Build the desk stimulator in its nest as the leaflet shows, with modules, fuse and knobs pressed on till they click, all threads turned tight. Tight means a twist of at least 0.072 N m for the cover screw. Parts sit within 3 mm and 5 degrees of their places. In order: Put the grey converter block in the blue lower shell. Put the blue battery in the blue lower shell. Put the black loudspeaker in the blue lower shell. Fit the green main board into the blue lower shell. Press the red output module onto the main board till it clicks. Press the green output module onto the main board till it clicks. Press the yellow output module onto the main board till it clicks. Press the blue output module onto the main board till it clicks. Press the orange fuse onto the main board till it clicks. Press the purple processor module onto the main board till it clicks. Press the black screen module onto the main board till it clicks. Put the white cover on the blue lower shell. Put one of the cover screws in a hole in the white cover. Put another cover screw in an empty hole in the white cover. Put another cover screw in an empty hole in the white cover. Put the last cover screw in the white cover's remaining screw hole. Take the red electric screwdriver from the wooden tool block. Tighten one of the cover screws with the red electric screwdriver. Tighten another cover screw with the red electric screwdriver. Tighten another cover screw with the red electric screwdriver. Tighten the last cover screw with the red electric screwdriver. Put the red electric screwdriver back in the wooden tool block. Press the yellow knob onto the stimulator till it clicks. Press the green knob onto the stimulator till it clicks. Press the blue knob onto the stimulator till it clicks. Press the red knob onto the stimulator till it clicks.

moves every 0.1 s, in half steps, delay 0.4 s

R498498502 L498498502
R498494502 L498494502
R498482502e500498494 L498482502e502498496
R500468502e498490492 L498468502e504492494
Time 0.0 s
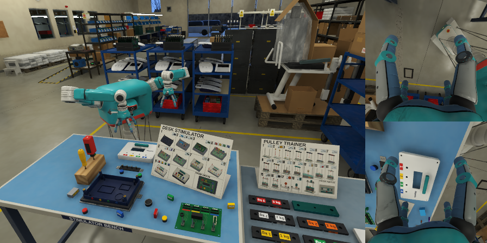C527 R407656540501600500573500568126t500427623i572500623m500572623r428500623e335597534 L475645610501600500427501431126t500573623i573500623m500427623r427500623e502604675

R500458500e498480494 L498458502e502482494
R498448502e500476496 L500448502e500474494
R498450502e500474496 L500452502e500472496
R498458502e500472496 L498458502e500472496
R500460502e500470496 L498460502e500470496
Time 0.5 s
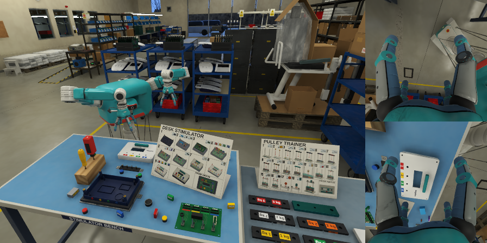C527 R407653540501600499573500568126t500427623i572500623m500572623r428500623e335596533 L474641611501600500427501431126t500573623i573500623m500427623r427500623e502603675

R500456502e500468496 L498456500e500466498
R498456502e500468498 L498456500e500464498
R498458502e500470498 L498456502e500468498
R500458502e500470498 L500458502e500470498
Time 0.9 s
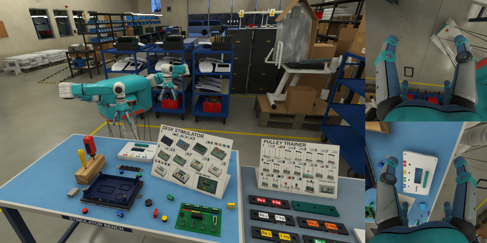C527 R407643540501600500573500568126t500427623i572500623m500572623r428500623e334590532 L475631611501600500427501431126t500573623i573500623m500427623r427500623e502597674

R500460500e500472496 L500460502e500470498
R498460500e500472496 L498460502e500470498
R498460502e500472496 L498462500e500470498
R498460502e500474496 L498462502e500470496
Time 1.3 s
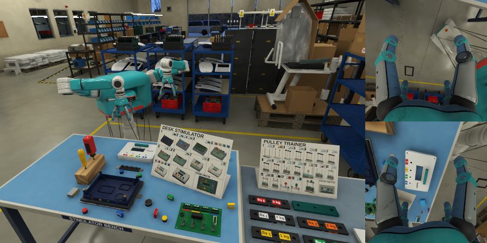C527 R407634540501600500573500568126t500427623i572500623m500572623r428500623e335583531 L474622611501600500427501431126t500573623i573500623m500427623r427500623e502589673

R500464502e500476494 L498464502e502474496
R500476502e502482494 L498474502e504480498
R498488502e500496494 Le502494498
R498496502 L500496502
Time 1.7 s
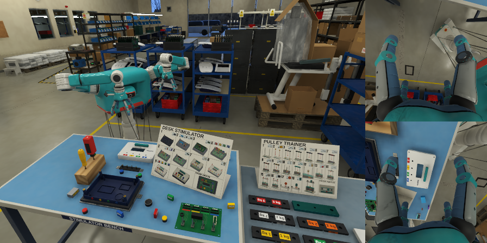C527 R407625540500600500573500568126t500427623i572500623m500572623r428500623e335576531 L475614610501600500427500431126t500573623i573500623m500427623r427500623e502582673

hold
hold
hold
R479492489500504500500t500504500i496500500m500496500r504500500
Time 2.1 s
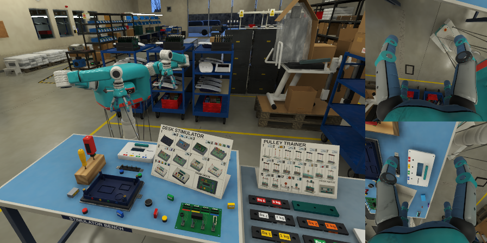C527 R407620540500600500573500568126t500427623i572500623m500572623r428500623e335573530 L475609611501600500427501431126t500573623i573500623m500427623r427500623e503578672

R459488475500510500500t500512500i488500500m500488500r512500500
R448484469500516500500
R444484466500518500500t500510499i490500499m500490499r510500499
R452484473500514500500t500507499i490500499m500490499r510500499
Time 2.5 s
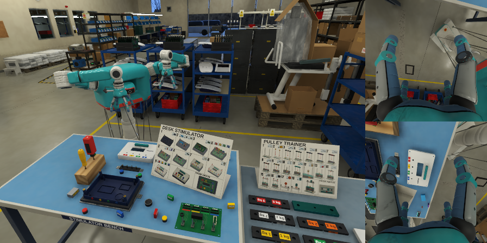C527 R406620540500600500573500568126t500428623i572500623m500572623r428500623e335573530 L475609611501600500427501431126t500573623i573500623m500427623r427500623e503578672

R463488480502508500500t500506500i489500500m500489500r511500500
R481492489t500505500i488500500m500488500r512500500
R494496496500502502500t500505500i487500500m500487500r513500500
Rt500507500i489500500m500489500r511500500
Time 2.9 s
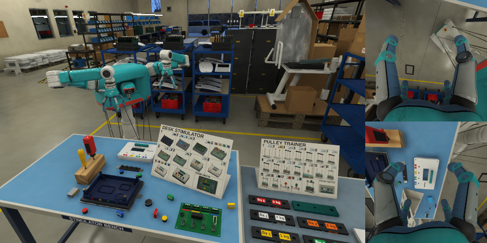C527 R395618532501600500581500559105t500441623i559500623m500559623r441500623e325573530 L475609611501600500427501431126t500573623i573500623m500427623r427500623e503578672

R500496502t500508500i495500500m500495500r505500500
Rt500509500i496500500m500496500r504500500
Rt500509500
R498496504t500502500i492500499m500492499r508500499
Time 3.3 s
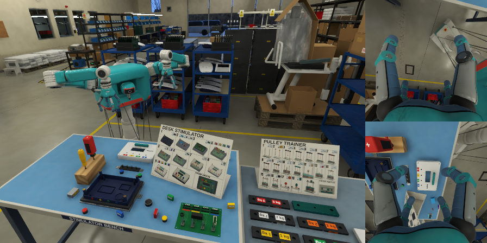C527 R392617530500600500582500557084t500448623i545500623m500545623r455500623e320573531 L475609611501600500427501431126t500573623i573500623m500427623r427500623e503578672

R498494504t500502500i499500500m500499500r501500500
Rt500508499i489500498m500489498r511500498
Rt500503500i502500500m500502500r498500500
hold
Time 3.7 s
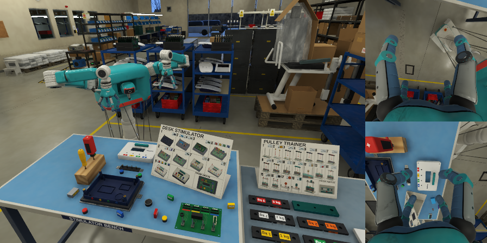C527 R392617530500600500582500557069t500458623i540500623m500540623r460500623e320572531 L475609611501600500427501431126t500573623i573500623m500427623r427500623e503578672

hold
B502500503
B507500512
B515500527
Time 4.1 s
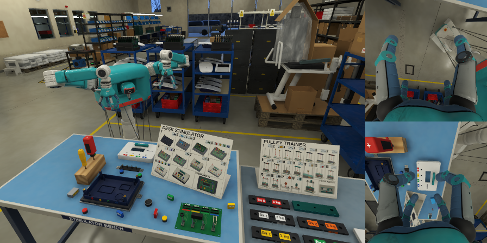C527 R392616531500600500582500557059t500462623i535500622m500535622r465500622e320572531 L475609611501600500427501431126t500573623i573500623m500427623r427500623e503578672

B524501541
B531502553
R506498498 B536503562
R502498500 L500498502 B541505566
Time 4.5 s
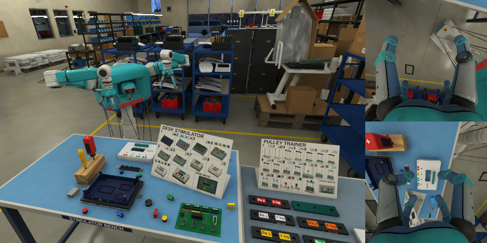C527 R395616529500600500581500558064t500461623i539500623m500539623r461500623e322572529 L476609611501600500429501430126t500573623i573500623m500427623r427500623e504578672

B544507562
B544509557
B542511550
B538512541
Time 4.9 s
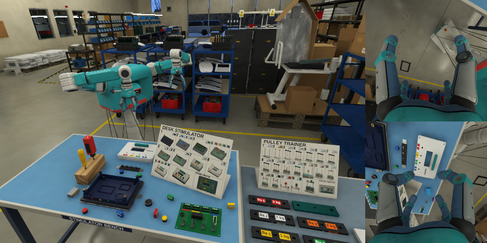C527 R429616525500600500569500572064t500461623i539500623m500539623r461500623e353572513 L493609620501600500443501418126t500573623i573500623m500427623r427500623e508578684

R496496502 B532514530
B525516519
B517517507
R492496500500500498500 L494494500 B507518493
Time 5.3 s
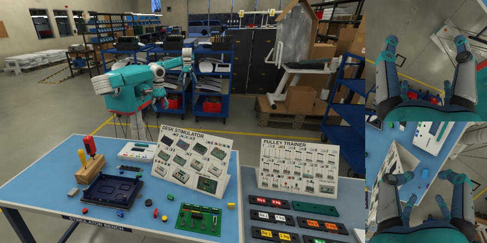C527 R472616526500600500551500586064t500461623i539500623m500539623r461500623e401572497 L513609634501600500463501407126t500573623i573500623m500427623r427500623e512578700

R488494501 B504519478
B511518479
B523517470
R514502499 L516506499 B535516451
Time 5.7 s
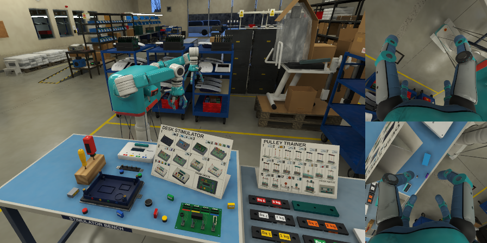C527 R494617529499600500541500591064t500461623i539500623m500539623r461500623e431572492 L523609641500600500473500404126t500573623i573500623m500427623r427500623e514578708

R510504493 L512504493 B545514434
B553512424
R494496500 L494496500 B558508422
L500498500 B560505421
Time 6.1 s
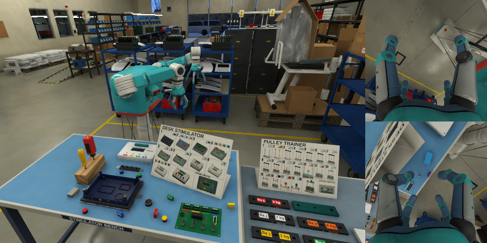C527 R496616526501600500544500590064t500461623i539500623m500539623r461500623e434572490 L530608636501600500471500404126t500573623i573500623m500427623r427500623e522578704

B560502419
B556500424
B549497438
B540495457
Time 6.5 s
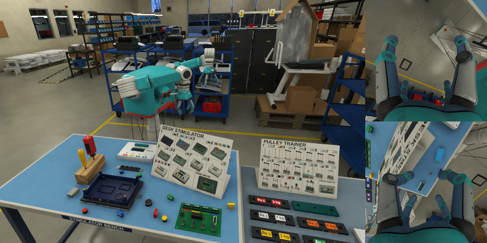C527 R505616508500600500556500583064t500461623i539500623m500539623r461500623e438572482 L553609613501600500458500409126t500573623i573500623m500427623r427500623e552578683

L496496506 B529493476
L496496506 B516492494
R496494506 B505491503
L493494510 B499491491
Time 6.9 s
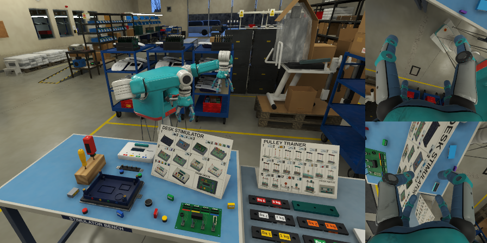C527 R504616488500600500571500571064t500461623i539500623m500539623r461500623e433572476 L571609581501600500441501419126t500573623i573500623m500427623r427500623e584578651

B496491469
R496500496 L498498498 B495491447
L496498496 B495491432
R496498500 L496498498 B495489425
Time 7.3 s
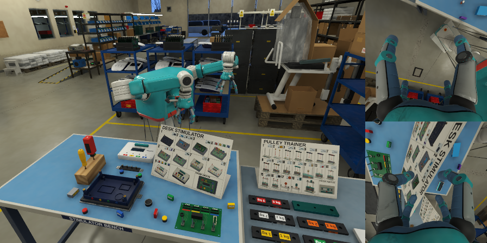C527 R504616484500600500573500569064t500461623i539500623m500539623r461500623e433572473 L574609575501600500439501421126t500573623i573500623m500427623r427500623e593578640

B495487425
B496485426
B497482433
B498480447
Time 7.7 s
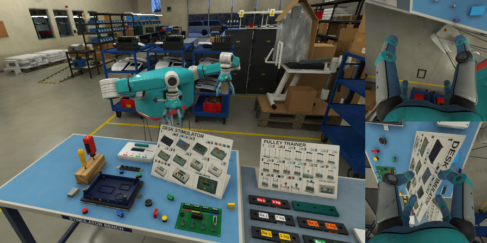C527 R486616483500600500581500558064t500461623i539500623m500539623r461500623e418572480 L568609564501600500428501430126t500573623i573500623m500427623r427500623e595578629

B499479464
B500477483
R502496502
L500496504
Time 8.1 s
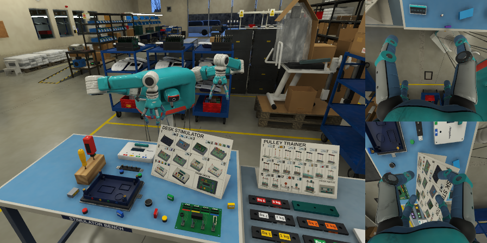C527 R462616484500600500591500542064t500461623i539500623m500539623r461500623e394572495 L558609548501600500417501445126t500573623i573500623m500427623r427500623e597578606

hold
R500498502
hold
hold
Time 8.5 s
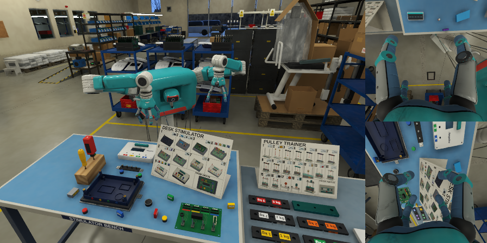C527 R457616484500600500593500537064t500461623i539500623m500539623r461500623e387572501 L556609544501600500414501449126t500573623i573500623m500427623r427500623e597578598

hold
hold
hold
R471510486500504500500 B500500500
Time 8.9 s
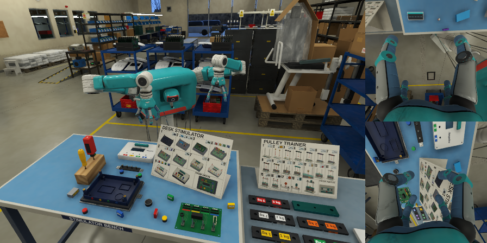C527 R457616484500600500593500537064t500461623i539500623m500539623r461500623e387572500 L556609544501600500414501449126t500573623i573500623m500427623r427500623e597578598

R440526468500510500500
R413544455500524500500
R401554450500538500500
R395558447500546500500
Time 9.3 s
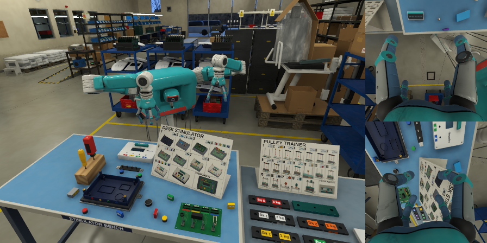C527 R457617484500600500593500538064t500461623i539500623m500539623r461500623e387572500 L556609544501600500414501449126t500573623i573500623m500427623r427500623e597578598

R393558447500550500500
R393558447498550500500
R393558449498550502500
R391558451500548502500
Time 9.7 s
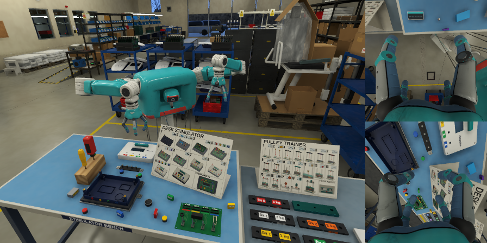C527 R438627474500600501599500516064t500461623i539500623m500539623r461500623e375576505 L556609544501600500414501449126t500573623i573500623m500427623r427500623e597578598

R391556451500548500500
R391556451498548500500
R389556453500550502500
R387552455500550502500
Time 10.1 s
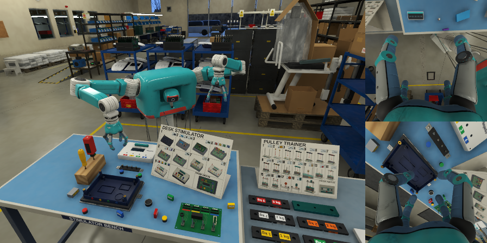C527 R414641462500600500598500479064t500461623i539500623m500539623r461500623e364580512 L556609544501600500414501449126t500573623i573500623m500427623r427500623e597578598

R386550457498548500500e500516494
R384548461498548500500e505518490
R386548467498548502500
R399556478500542502500
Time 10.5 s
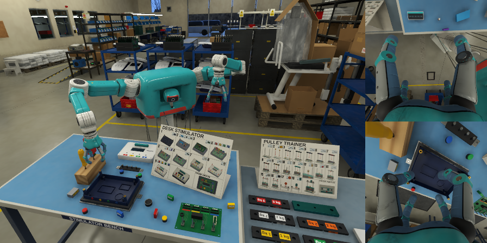C527 R390653452500600501583500444064t500461623i539500623m500539623r461500623e360583515 L556609545501600500414501449126t500573623i573500623m500427623r427500623e597578598

R421562485500534500500 L498498500
R453562489498520500500
R482554493498508502500
R498532496
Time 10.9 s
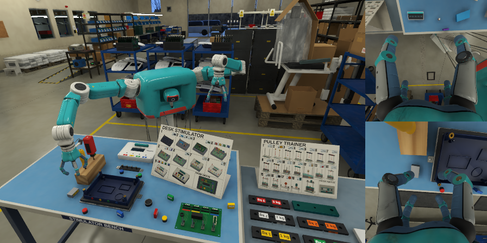C527 R365665444500600500558500418064t500461623i539500623m500539623r461500623e360588513 L556609545501600500414501449126t500573623i573500623m500427623r427500623e597578598

R500510498
hold
hold
R498522502
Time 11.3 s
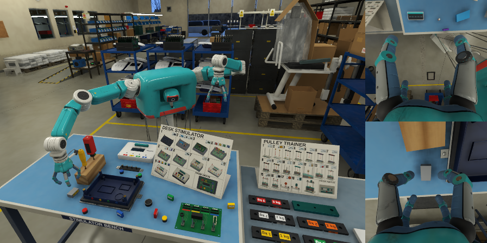C527 R356678442500600500547500412064t500461623i539500623m500539623r461500623e364597509 L556609544501600500414501449126t500573623i573500623m500427623r427500623e597578598

R498548500500502500500
R498562500
R498562500500500498500
R498552502
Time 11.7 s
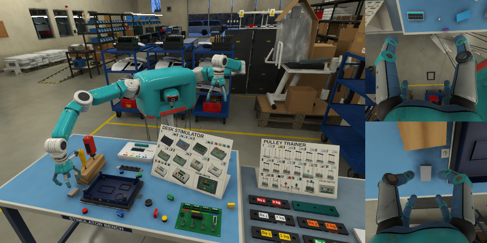C527 R356679441500600500547500412064t500461623i539500623m500539623r461500623e364598508 L556609544501600500414501449126t500573623i573500623m500427623r427500623e597578598

R500536500 L500498504
R500518500
R500506500
hold
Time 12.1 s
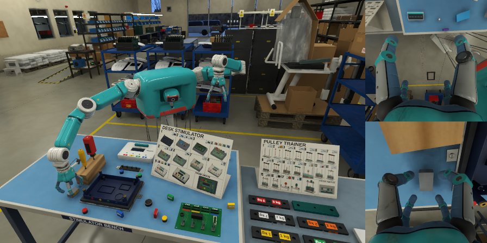C527 R356693441501600500546500411064t500461623i539500623m500539623r461500623e368608506 L556609544501600500414501449126t500573623i573500623m500427623r427500623e597578598

hold
hold
R500496502t500508500i492500500m500492500r508500500 L500496502
R502494504t500512500i489500500m500489500r511500500
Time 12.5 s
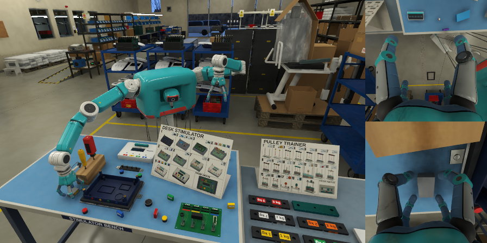C527 R356697441501600500546500411064t500461623i539500623m500539623r461500623e370613505 L556609544501600500414501449126t500573623i573500623m500427623r427500623e597578598

Rt500511500i489500500m500489500r511500500
Rt500508498i488500497m500488497r512500497
Rt500519491i471500487m500471487r528500487
Rt500531482i458500472m500458472r541500472
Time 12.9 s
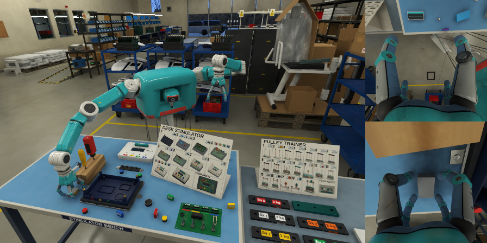C527 R356697441501600500546500411058t500465623i536500623m500536623r464500623e370613505 L556609544501600500414501449126t500573623i573500623m500427623r427500623e597578598

Rt500532480i457500469m500457469r543500469
hold
hold
R498492500t500530482
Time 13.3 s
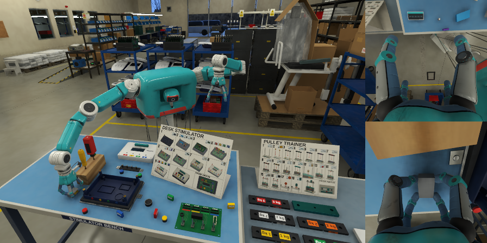C527 R356696441501600500546500411042t500472622i528500622m500528622r472500622e370612505 L556609544501600500414501449126t500573623i573500623m500427623r427500623e597578598

R498462500500496500500
R500426500500490500500
R502392502500468500500
R512376503500444500500
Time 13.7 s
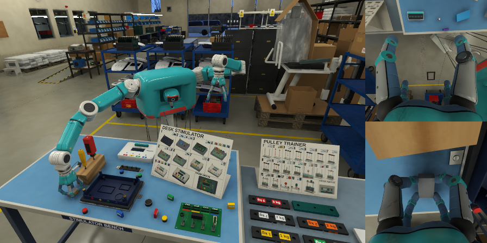C527 R356696441501600500546500411041t500473621i528500622m500528622r472500622e370612505 L556609544501600500414501449126t500573623i573500623m500427623r427500623e597578598

R542384507500430500500
R575408511500426500500
R603452512500426500500
R621492514500426498500
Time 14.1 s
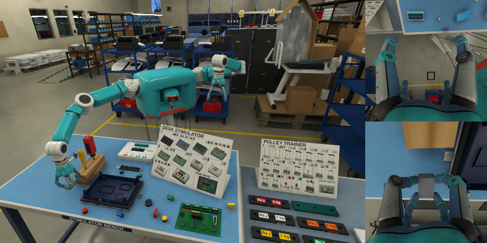C527 R357679441500600500561500421041t500473621i528500622m500528622r472500622e365602507 L556609544501600500414501449126t500573623i573500623m500427623r427500623e597578598

R627524514502426498500
R623540514502426500500e536516470
R619550515500426500500e542520467
R615556515500428498500
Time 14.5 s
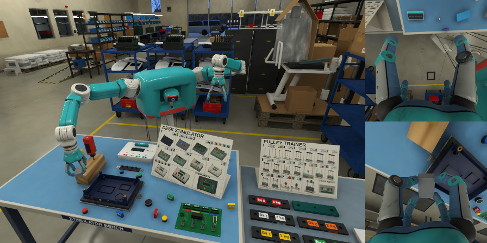C527 R375664443500600500594500465041t500473621i528500622m500528622r472500622e362589511 L556609544501600500414501449126t500573623i573500623m500427623r427500623e597578598

R605560515500434498500
R593556514500446498500
R571548510500468500500
R548540507500488500500
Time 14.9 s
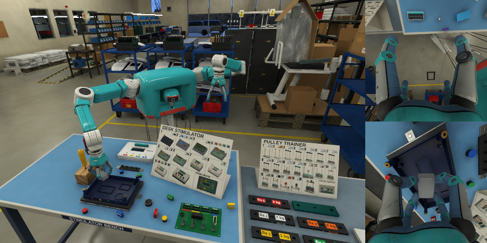C527 R402673445499600500598501521041t500473621i528500622m500528622r472500622e369592506 L556609544501600500414501449126t500573623i573500623m500427623r427500623e597578598

R522530505
R504518502
R498508502498500500500
R498502502
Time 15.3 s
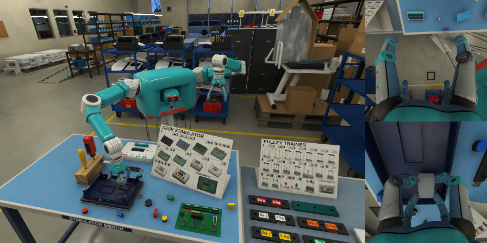C527 R420686447499600501585500552041t500473621i528500622m500528622r472500622e379600499 L556609544501600500414501449126t500573623i573500623m500427623r427500623e597578598

hold
hold
hold
R500496502502498500500
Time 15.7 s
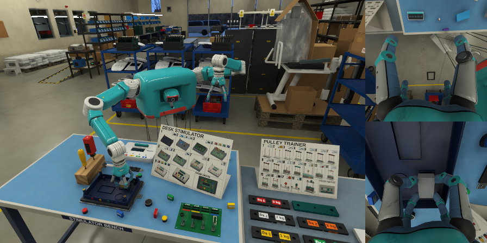C527 R422690448500600500585500553041t500473621i528500622m500528622r472500622e382603498 L556609544501600500414501449126t500573623i573500623m500427623r427500623e597578598

R502498504
R502500504502498500500
R500502502502498502500
R500504502
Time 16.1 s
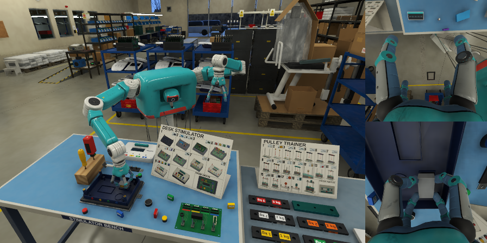C527 R422690447500600500585500553041t500473621i528500622m500528622r472500622e382603498 L556609544501600500414501449126t500573623i573500623m500427623r427500623e597578598

R500506502
R498506502
R498506502
R500508502
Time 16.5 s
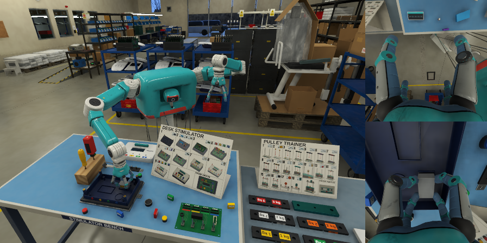C527 R422691448499600502584500554041t500473621i528500622m500528622r472500622e382604497 L556609544501600500414501449126t500573623i573500623m500427623r427500623e597578598

R498508502t500529483i457500468m500457468
R498508502
R498508502
R500498500500500500500
